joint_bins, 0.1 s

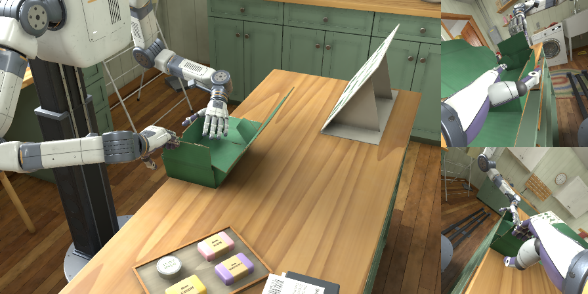R joints 1 43 -18 111 98 -71 -73, 362 -146 927, -1 41 -91, -5 91 41, 54, tips 15 12 124, 21 81 125, 4 81 126, -12 82 121, -28 84 109. L joints -15 21 -3 99 86 -67 -71, 350 135 812, -3 -52 -86, -46 77 -45, 81, tips 95 -52 85, 27 -143 97, 4 -153 102, -18 -145 97, -38 -123 84. Torso joints 801. Base. Camera 996 -985 1624, -39 74 -55, 89 45 -3

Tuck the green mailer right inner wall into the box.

128 128 129 127 129 127 127 144 128 128 128 128 128 128 128 128 128 128 128 128 128 128 128 128 128 128 128 128 128 128 229 129 130 127 128 128 128 128 128 128 128 128 128 128 128 128 128 128 128 128
